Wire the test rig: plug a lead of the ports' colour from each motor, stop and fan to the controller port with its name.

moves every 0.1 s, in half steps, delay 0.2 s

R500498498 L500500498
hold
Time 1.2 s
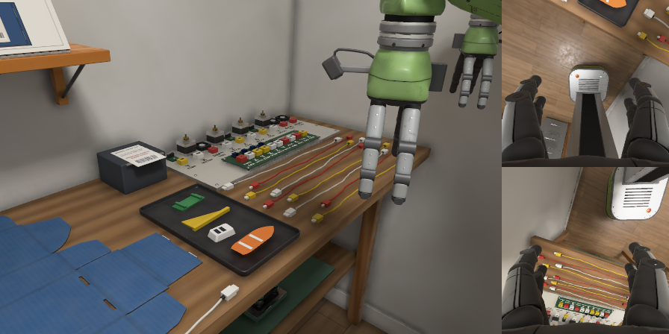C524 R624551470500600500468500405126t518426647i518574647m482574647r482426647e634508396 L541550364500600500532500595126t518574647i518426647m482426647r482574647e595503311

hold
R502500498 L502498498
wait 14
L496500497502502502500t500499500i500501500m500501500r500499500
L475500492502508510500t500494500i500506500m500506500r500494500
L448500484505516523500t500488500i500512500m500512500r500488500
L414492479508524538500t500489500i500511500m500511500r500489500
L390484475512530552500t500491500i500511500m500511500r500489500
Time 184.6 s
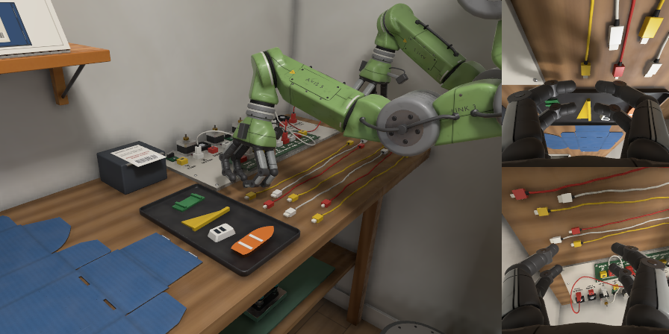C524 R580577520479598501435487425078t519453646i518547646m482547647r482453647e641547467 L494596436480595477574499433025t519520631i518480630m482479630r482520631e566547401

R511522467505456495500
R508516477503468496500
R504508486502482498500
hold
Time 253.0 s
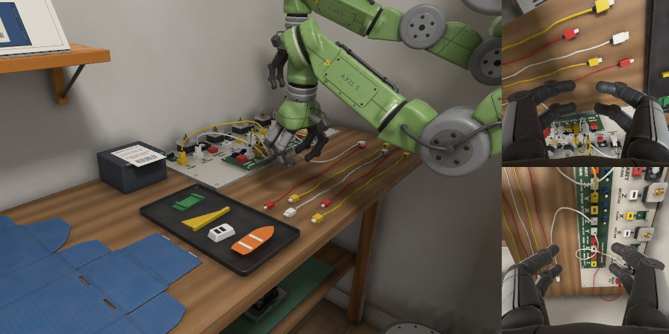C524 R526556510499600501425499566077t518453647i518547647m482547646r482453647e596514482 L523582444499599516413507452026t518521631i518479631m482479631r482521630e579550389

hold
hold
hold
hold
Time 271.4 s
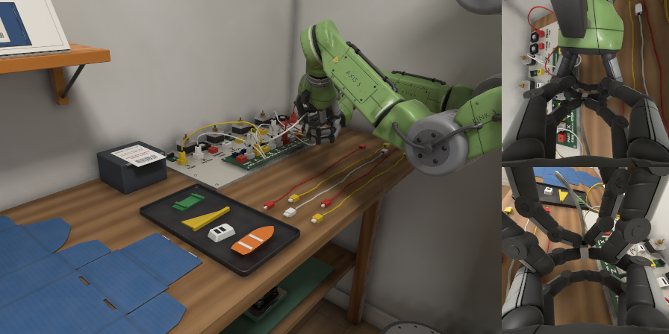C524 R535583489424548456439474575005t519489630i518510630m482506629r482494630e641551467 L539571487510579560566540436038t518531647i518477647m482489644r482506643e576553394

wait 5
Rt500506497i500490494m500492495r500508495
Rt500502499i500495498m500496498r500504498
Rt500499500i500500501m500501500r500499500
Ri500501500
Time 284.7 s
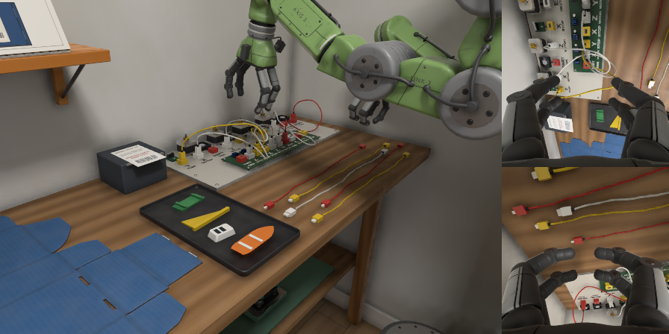C524 R581583518489598514417499444024t519480631i518520630m482520631r482480631e644550464 L500557473483597516567523430077t518546647i518454647m482453647r482547647e560532410

R503498505506556499500 L534526463495556507500
R506500503506554499500 L526528474493556505500
R508500499506554499500 L521528479493556505500
R510500500506556499500 L519526479493556505500
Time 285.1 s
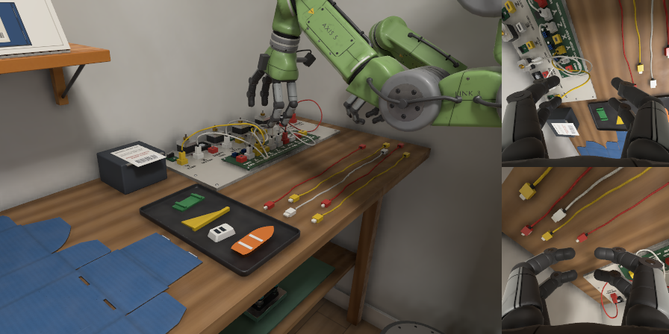C524 R582583520497598522402501482024t519480631i518520630m482520631r482480631e643548464 L509562463484596521536526410077t518546647i518454647m482453647r482547647e567539401

R512502500508556499500 L520526477493556505500
R512506502508556499500 L520526477493556505500
R513516506506556499500 L520528477493556505500
R512526514506556501500 L520526477493556507500
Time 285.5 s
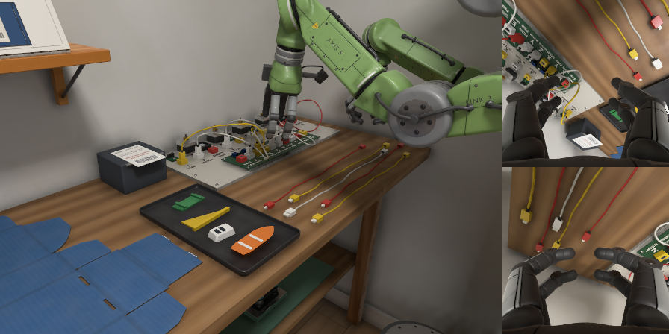C524 R584583520506597525401502517024t519480630i518520630m482520631r482480631e642545465 L513567459488597522501523403077t518546647i518454647m482453647r482547647e569543399

R513542522506552501500 L520528475493554507500
R512556526506544499500 L518528472493554505500
R509548518504528499500 L519528470493556505500e517510482
R503528507 L519526470493556505500e521502479
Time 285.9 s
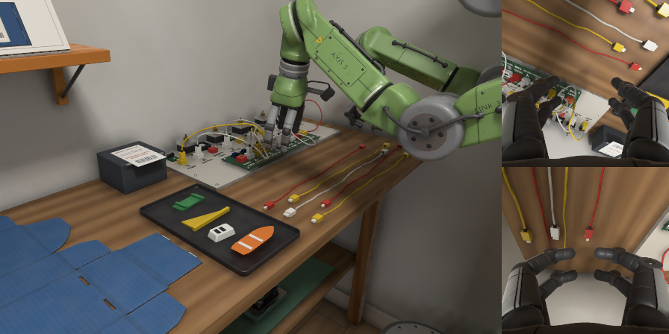C524 R587591523518595524418501558024t519480630i518520630m482520631r482480631e639545467 L517574453493598521457516411077t518546647i518454647m482453647r482547647e573548394

L521526471493556505500e521504483
R500502498500500502500 L519526470493554505500e519504483
L516522476495544505500
L511516483497534504500
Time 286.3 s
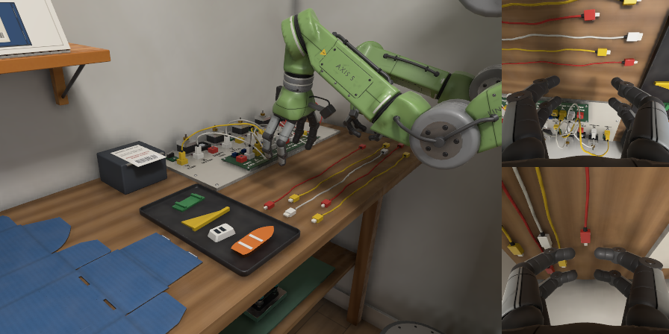C524 R588596525521595524423501564024t519480630i518520630m482520631r482480631e638546467 L521580447498598518425510435077t518546647i518454647m482453647r482547647e578549391

L505510491498518502500
R502498498 L503502494498506502500
L502498498
hold
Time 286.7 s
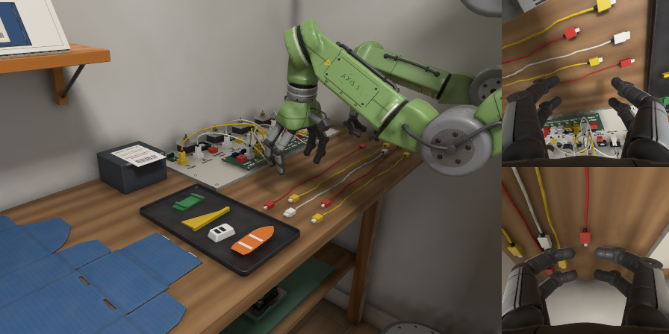C524 R588596525520595523424500565024t519480630i518520630m482520631r482480631e638546467 L523583444499599517413507452077t518546647i518454647m482453647r482547647e579550389

hold
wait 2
L500500500
hold
hold
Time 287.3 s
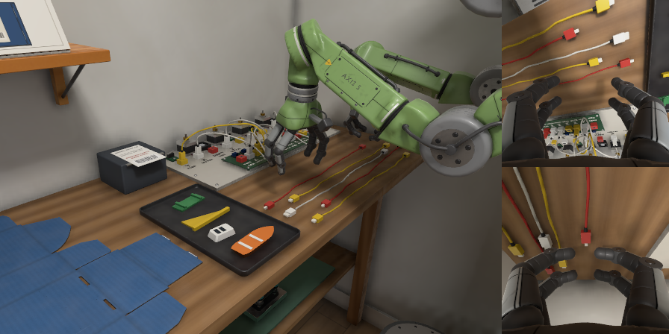C524 R588596525520595523424500565024t519480631i518520630m482520631r482480631e638546467 L523583444499599516413507452077t518546647i518454647m482453647r482547647e579550389

hold
R500508498
R498518498
R498524498500498500500
R498524500
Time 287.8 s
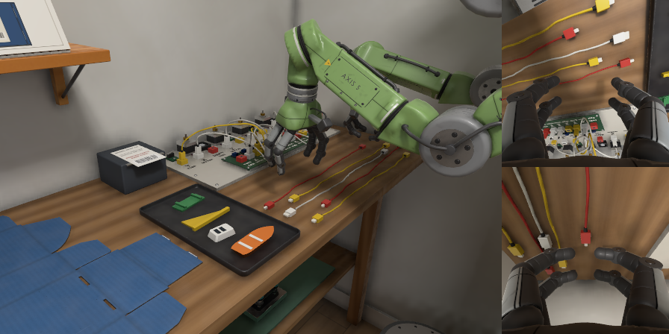C524 R587597525520595523424500565024t519480631i518520630m482520631r482480631e638547467 L523583444499599516413507452077t518546647i518454647m482453647r482547647e579550389

R500520498
R500516498
R502512498
R502508500
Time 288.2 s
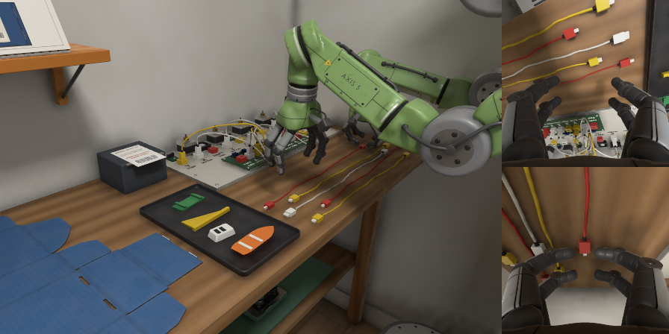C524 R587602525520595523423501564024t519480630i518520630m482520631r482480631e638548467 L523583444499599516413507452077t518546647i518454647m482453647r482547647e579550389

R502504500
Ri500501501
R502502498
hold
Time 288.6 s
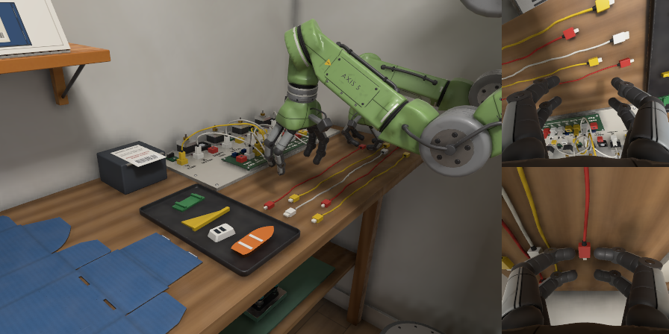C524 R587604525520595524423500564023t519480630i518519630m482520631r482480631e638549467 L523583444499599516413507452077t518546647i518454647m482453647r482547647e579550389

Rt500502501i500498501m500497500r500503500
Rt500505501i500496501m500495500r500505500
Rm500495500r500505500
R502502498t500504500i500495500m500495500r500505500
Ri500495500m500495500r500505500
Rt500503500i500495500m500495500r500505500
